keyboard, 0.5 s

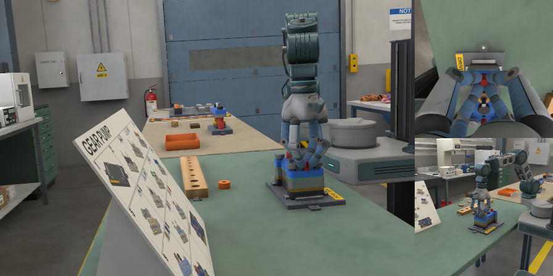R 221 220 964, 0 100 -1, -77 0 64, 13, tips 0 -18 157, 19 0 157, 0 13 156, -13 0 156. Base. Camera 1177, -1 16 99, 100 6 0

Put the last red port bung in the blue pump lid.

> d1 r8 s1 z8 thumb 0 1 -1 middle 0 4 1 ring -4 0 1
